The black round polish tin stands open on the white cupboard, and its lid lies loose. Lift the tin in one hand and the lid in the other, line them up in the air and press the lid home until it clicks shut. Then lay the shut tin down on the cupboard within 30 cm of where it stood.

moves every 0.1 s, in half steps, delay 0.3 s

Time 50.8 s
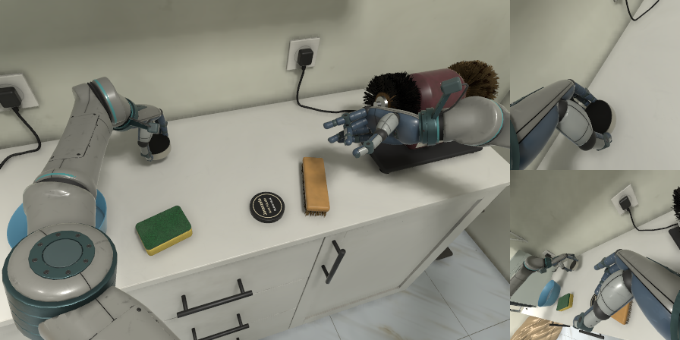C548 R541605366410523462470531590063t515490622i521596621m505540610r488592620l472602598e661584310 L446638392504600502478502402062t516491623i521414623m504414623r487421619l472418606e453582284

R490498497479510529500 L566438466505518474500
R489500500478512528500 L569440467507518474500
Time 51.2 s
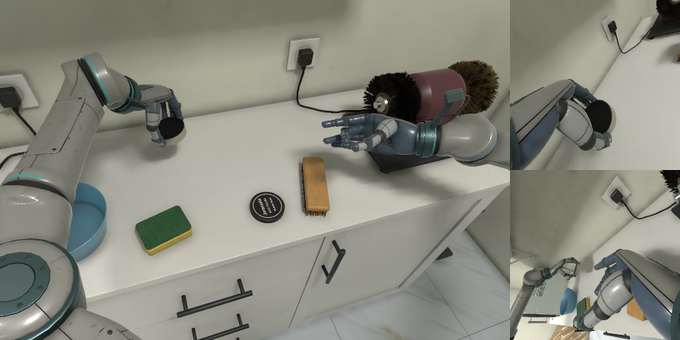C548 R540604366405498467469538587063t515490622i521596621m505540610r488592620l472602598e663593309 L458621387517598504470509405062t516491623i521414623m504414623r487421619l472418606e449578277

R480500497479510529500 L569442467507518474500
R478498498479510529500 L569442467507518474500
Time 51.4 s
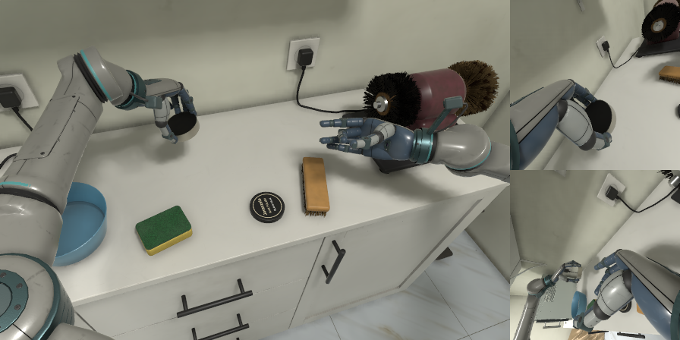C548 R539603366405486472469542585063t515490622i521596621m505540610r488592620l472602598e663598309 L466615383527596505465515408062t516491623i521414623m504414623r487421619l472418606e447578273

R473498497478510528500 L569442467507518474500
R471496498478512528500 L569444467505518474500
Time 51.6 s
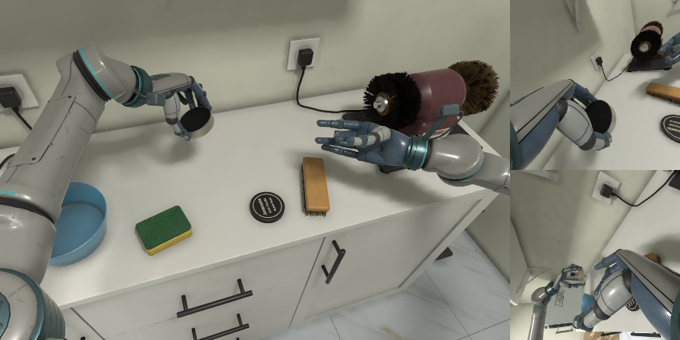C548 R537603366406474477468545583063t515490622i521596621m505540610r488592620l472602598e662605308 L474608379536593506460521411062t516491623i521414623m504414623r487421619l472418606e446578270

R471496498479512529500 L569446467505518474500
R471496498480510527500e462556495 L571446468507518474500t500463490r501503500
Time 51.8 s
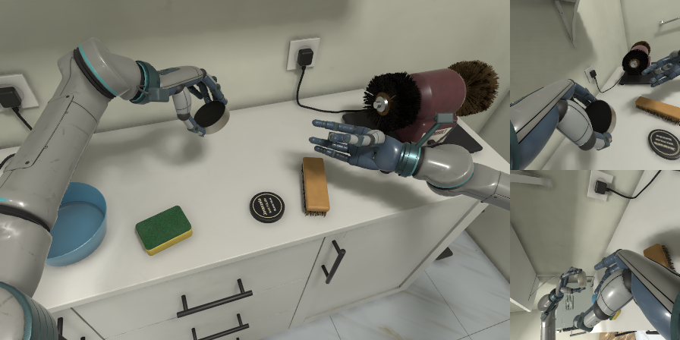C548 R535602366409462483465548581063t515490622i521596621m505540610r488592620l472602598e659612308 L482602375546589506457528414062t516491623i521414623m504414623r487421619l472418606e445579268

R476498498481510524500e465540498 L570454471507518474500
R480498497484508521500e470532499 L569478478507516474500
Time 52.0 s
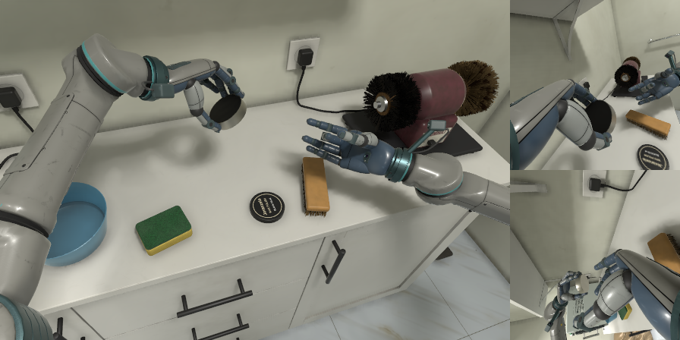C548 R532601366413452491464551578063t515490622i521596621m505540610r488592620l472602598e656617308 L490595372554584504454534418062t516491623i521414623m504414623r487421619l472418606e444579267

R484498498489506515500e476526498 L561504485506514476500
R489500500495504508500e485514499 L548520492506512481500
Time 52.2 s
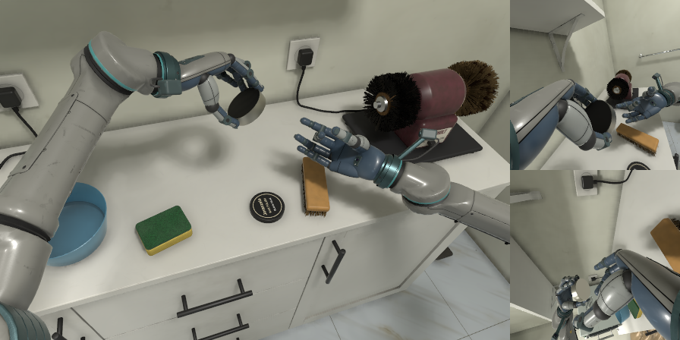C548 R529600367418443498461553575063t515490622i521596621m505540610r488592620l472602598e652624307 L498589368562578502452540422062t516491623i521414623m504414623r487421619l472418606e444579266

Re496504500 L534526500503510486500
R500500500 L520516501
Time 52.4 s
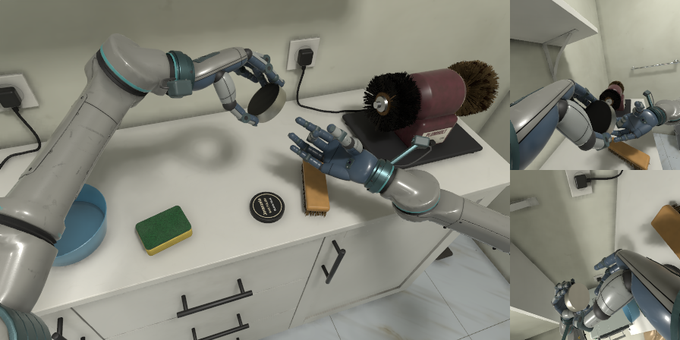C548 R527600367423436504459554573063t515490622i521596621m505540610r488592620l472602598e649627307 L506586365569572500451547426062t515491623i522414623m504414623r488420619l472418606e444580266

L506506500
hold
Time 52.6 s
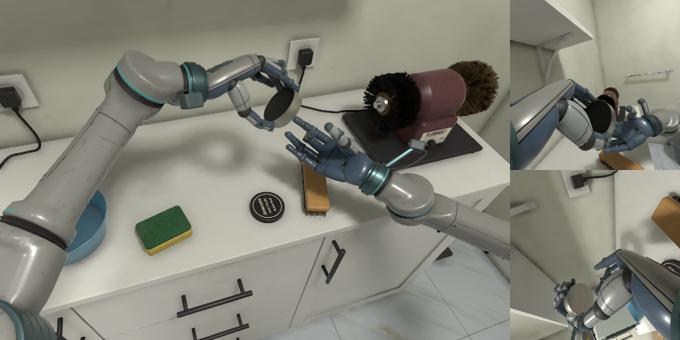C548 R525599367426433507458554573063t515490622i521596621m505540610r488592620l472602598e647629307 L512588364574567498451552430062t515491623i522414623m504414623r488420619l472418606e444583267

hold
L498500501
